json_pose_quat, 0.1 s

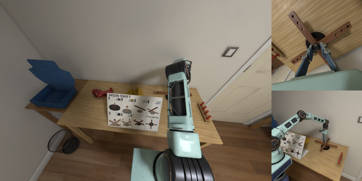R 657 -169 131, -3 0 -100, 33 94 -1, 29. Base. Camera 0 144 780, 68 8 -73, 11 -99 0
{"arm": {"position": [0.657, -0.169, 0.131], "rotation": [0.013, -0.170, -0.985, 0.003], "gripper": 0.029}, "base": [0.000, 0.000, 0.000]}

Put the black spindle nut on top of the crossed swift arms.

{"arm": {"position": [0.662, -0.170, 0.121], "rotation": [0.009, -0.162, -0.987, 0.002], "gripper": 0.000}}
